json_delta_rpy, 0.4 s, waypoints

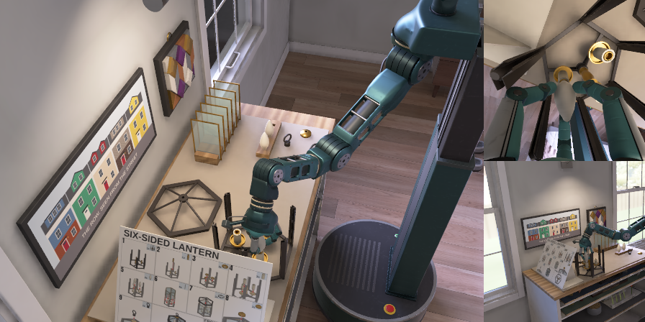R 391 506 976, 2 -4 -100, -3 -100 4, 30, tips 0 -23 152, 21 12 152, -20 12 152. Base. Camera 174 1265 2116, 23 -66 -71, -95 -30 -3

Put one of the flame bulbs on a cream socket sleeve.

{"arm": {"position": {"x": 0.2, "y": -0.2, "z": -0.6}, "rotation": {"roll": -0.7, "pitch": 0.6, "yaw": 13.4}, "grip": 0.23, "thumb": {"thumb_x": 0.0, "thumb_y": -1.9, "thumb_z": 0.0}, "index": {"index_x": 1.6, "index_y": 1.3, "index_z": 0.0}, "middle": {"middle_x": -1.6, "middle_y": 1.3, "middle_z": 0.1}}}
